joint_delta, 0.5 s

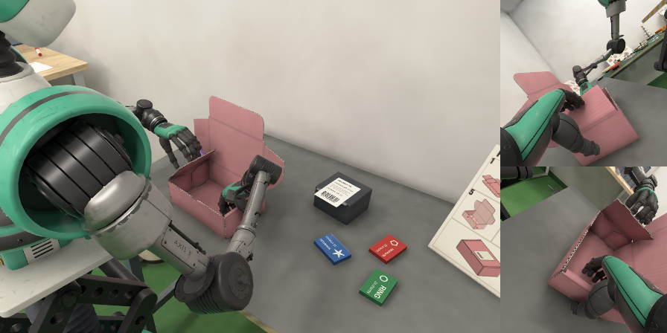R joints 24 24 -32 91 59 -79 -63, 431 -83 800, 3 -7 -100, -1 100 -7, 62, tips 15 13 124, 21 89 125, 3 91 125, -13 82 122, -28 84 109. L joints 29 47 -40 80 131 -70 -95, 434 143 887, -1 -62 -79, -1 79 -62, 83, tips 15 2 125, 21 -96 126, 4 -96 125, -12 -98 122, -27 -98 105. Torso joints 314. Base. Camera -119 -643 1510, 61 56 -56, 68 -73 0

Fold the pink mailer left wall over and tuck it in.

R502499489489480501503499t500497500i500496500m501496500r500499500l500499500 L499467490483483514489503t500501500i500499500m499498500r500500500l500500500 B500500500
